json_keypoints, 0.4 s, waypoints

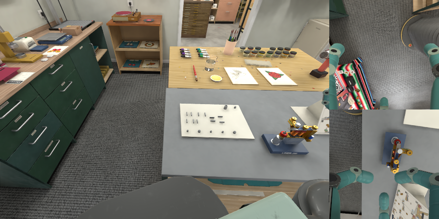R 209 -631 250, 0 0 -100, 73 -69 0, 40, tips 0 -28 133, 24 14 132, -24 14 133. L 336 443 398, 0 0 -100, 0 -100 0, 142, tips 0 82 147, 71 -41 147, -71 -41 147. Base. Head -18 45. Camera 100 -26 565, 67 -22 -71, -31 -95 0
{"right": {"points": [209.3, -630.9, 370.2, 187.5, -610.5, 250.2, 230.9, -651.3, 250.2], "thumb": [0.0, -28.1, 132.8], "index": [24.1, 13.8, 132.5], "middle": [-23.9, 13.7, 132.9]}, "left": {"points": [335.8, 442.6, 517.8, 335.7, 361.6, 397.8, 335.5, 523.7, 397.8], "thumb": [0.0, 82.0, 146.6], "index": [71.1, -41.0, 146.5], "middle": [-71.1, -41.1, 146.5]}, "base": [0.0, 0.0, 0.000], "head": [-0.316, 0.786]}

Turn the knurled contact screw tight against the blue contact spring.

{"done": true}
